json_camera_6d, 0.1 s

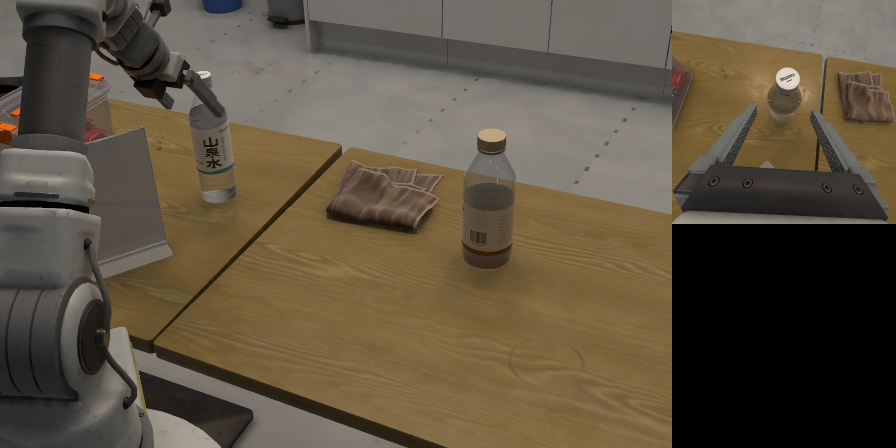R -225 -185 1388, 28 34 90, 92 18 -36, 80. Camera 801, -6 -83 -56
{"arm": {"position": [-0.225, -0.185, 1.388], "rotation": [0.284, -0.923, 0.259, 0.916, 0.181, -0.359], "gripper": 0.080}}

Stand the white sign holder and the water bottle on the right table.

{"arm": {"position": [-0.237, -0.200, 1.349], "rotation": [0.286, -0.921, 0.263, 0.915, 0.181, -0.360], "gripper": 0.080}}
